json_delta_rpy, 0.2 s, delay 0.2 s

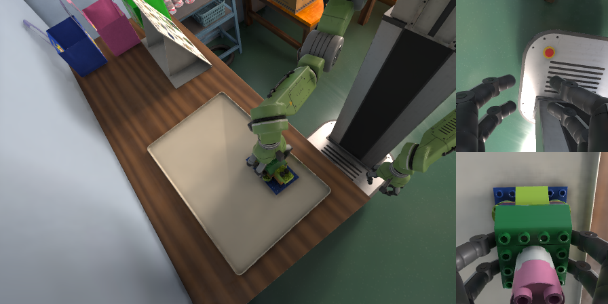R 439 -86 807, 0 -1 -100, -100 5 0, 59, tips 19 -36 139, 18 39 140, -18 38 139, -18 -37 140. L 125 192 559, 0 0 -100, 11 -99 0, 40, tips 18 28 146, 18 -28 146, -18 -28 146, -18 28 146. Base. Camera 640 134 1516, -16 -43 -89, -76 62 -17

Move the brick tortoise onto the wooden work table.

{"right": {"position": {"x": 0.1, "y": 0.0, "z": 8.6}, "grip": 0.34, "thumb": {"thumb_x": 0.0, "thumb_y": 1.3, "thumb_z": -0.3}, "index": {"index_x": 0.0, "index_y": 1.4, "index_z": 0.2}, "middle": {"middle_x": 0.0, "middle_y": 0.8, "middle_z": 0.9}, "ring": {"ring_x": 0.0, "ring_y": 1.1, "ring_z": -0.8}}, "left": {"grip": 0.32}}
